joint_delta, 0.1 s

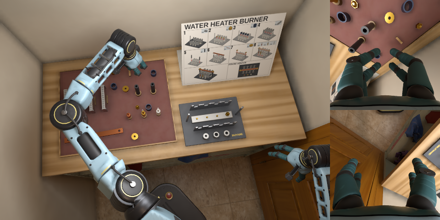R joints 78 18 -73 72 -106 99 141, 547 -77 135, 0 0 -100, 0 100 0, 112, tips 19 -66 131, 19 66 131, -19 66 131, -19 -66 131. L joints 65 95 -68 81 94 -80 -97, 393 614 137, 11 1 -99, -12 99 0, 19, tips 19 18 131, 19 -17 131, -19 -17 131, -19 17 131. Torso joints 716. Base. Camera 150 175 1077, 21 22 -95, 73 -68 0

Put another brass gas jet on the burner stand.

R500499500498500500499500 L471516464368553583429500t500500500i500501500m500500500r500500500
